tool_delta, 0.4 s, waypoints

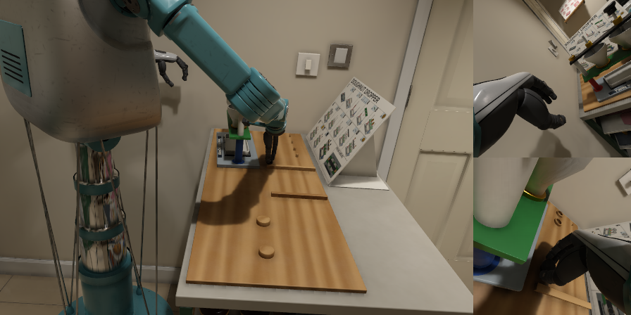R 143 497 1143, 0 100 0, 24 0 97, 26, tips 15 24 125, 21 65 126, 4 66 125. L -204 320 1404, 39 91 16, -85 42 -33, 39, tips 15 -20 125, 21 -73 126, 4 -74 125. Base. Camera 532, 3 41 91, 100 -7 0

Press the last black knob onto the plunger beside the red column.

R500500491500499500483t502523494i500485496m500492498 L500500500500500500501t500501500i500500500m500500500 B500500500
